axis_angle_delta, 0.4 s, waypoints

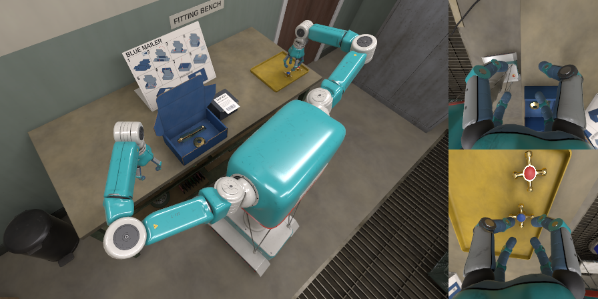R 352 -586 919, 1 1 -100, -74 67 0, 40, tips 0 -27 123, 26 0 123, 0 27 123, -26 0 123. L 360 379 1019, 1 1 -100, 80 60 1, 68, tips 0 41 123, 40 0 123, 0 -40 123, -40 0 123. Base. Camera -107 496 1820, 33 -40 -85, -73 -69 3

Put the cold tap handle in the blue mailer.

right position: 0.5 -0.1 -6.6; rotation: -0.38 0.06 0.92 0.9; gripper: 4.0; thumb: 0.0 0.0 0.0; index: 0.0 0.0 0.0; middle: 0.0 0.0 0.0; ring: 0.0 0.0 0.0
left gripper: 6.9; thumb: 0.0 0.0 0.0; index: 0.1 0.0 0.0; middle: 0.0 -0.1 0.0; ring: -0.1 0.0 0.0
base: 0.0 0.0 0.0
